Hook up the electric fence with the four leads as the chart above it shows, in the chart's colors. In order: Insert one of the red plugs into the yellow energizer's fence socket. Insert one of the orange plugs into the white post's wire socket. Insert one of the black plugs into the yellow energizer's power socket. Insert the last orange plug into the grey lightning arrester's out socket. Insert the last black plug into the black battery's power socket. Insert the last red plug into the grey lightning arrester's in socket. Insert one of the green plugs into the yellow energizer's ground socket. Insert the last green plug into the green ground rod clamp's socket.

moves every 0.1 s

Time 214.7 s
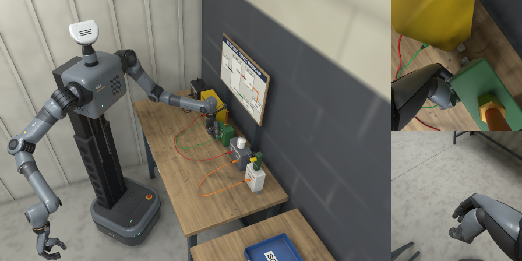C543 R343823407557582507435550443024t517527623i525566625m506567624r487540567e294753499 L527831595529564429530424443004t512464622i524443625m506444625r486457557e434780638

R505499501 L517497504
hold
L516497504500499497500
L513497503499498499500
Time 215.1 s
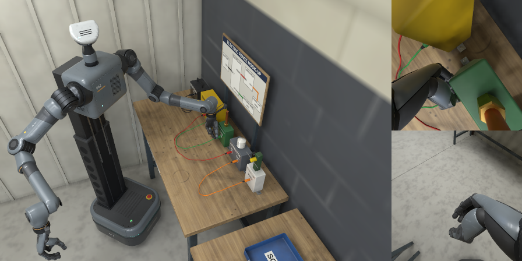C543 R344823407557582507435550443024t517527623i525566625m506567624r487540567e294753499 L527831595529564429530424443004t512464622i524443625m506444625r486457557e434780638

L510496502499498501500
L508496502499498502500
L507496501499498502500
L509496502
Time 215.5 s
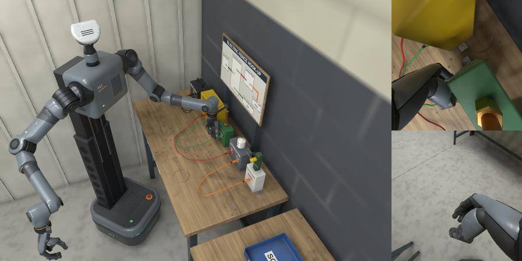C543 R345823407557582507435550443024t517527623i525566625m506567624r487540567e294753499 L527831595527565429536424445004t512463622i524443625m506444625r486457557e435779637

R500500501 L511497502
L513497503501500497500
L515496504
L516496504500499497500
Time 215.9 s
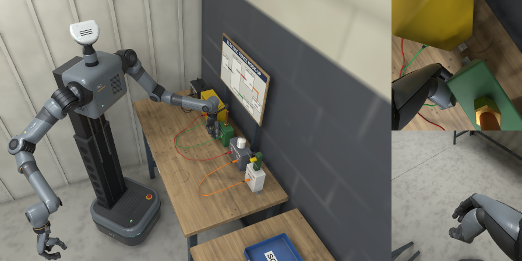C543 R344823407557582507435550443024t517527623i525566625m506567624r487540567e294753499 L527831595527565429535425444004t512463622i524443625m506443625r486457557e436779637

hold
L515496505
R505499500
hold
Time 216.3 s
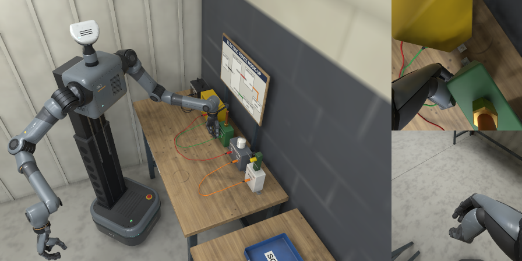C543 R344823407557582507435550443024t517527623i525566625m506567624r487540567e294753499 L528831595527565429535424445004t512463622i524443625m506443625r486457557e436779637

hold
L514498503
R503499501 L516498503
hold
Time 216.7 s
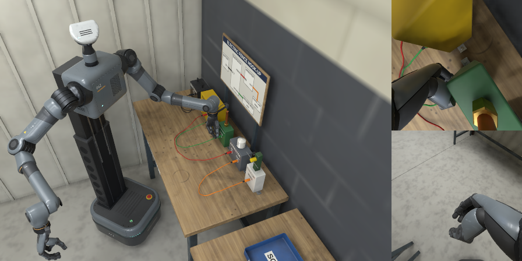C543 R344823407557582507435550443024t517527623i525566625m506567624r487540567e294753499 L528831595528565429535424445004t512463622i524443625m506443625r486457557e436778637

hold
hold
L513498502501499497500
L509499501
L507499500500500497500
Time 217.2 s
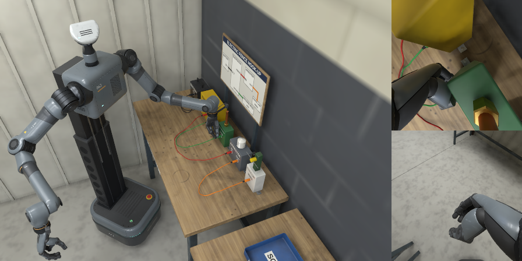C543 R344823407557582507435550443024t517527623i525566625m506567624r487540567e294753499 L527831595529565430534425444004t512463622i524443625m506443625r486457557e435779637

L506499499
L508499500
R500500500 L510499500501500497500
L513499501
